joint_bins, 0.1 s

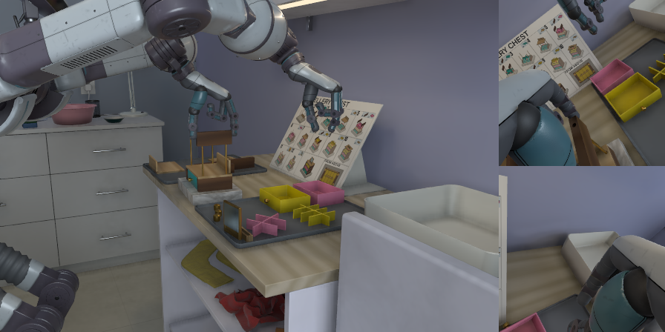R joints 148 23 -111 85 72 -86 100, 902 -74 222, 4 -3 -100, 79 -60 5, 11, tips 22 36 153, 23 80 155, 9 54 93. L joints 139 34 -91 130 66 -99 105, 617 7 199, 2 0 -100, -98 -20 -2, 64, tips 21 0 153, 21 -114 155, 9 -55 79. Torso joints 288. Base. Camera 529 -1208 388, 15 96 -23, 99 -15 0

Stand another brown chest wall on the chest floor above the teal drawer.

128 128 128 128 128 128 128 23 128 128 128 128 128 128 128 128 128 125 128 126 129 124 129 130 104 128 128 128 128 128 128 128 128 128 129 128 128 128
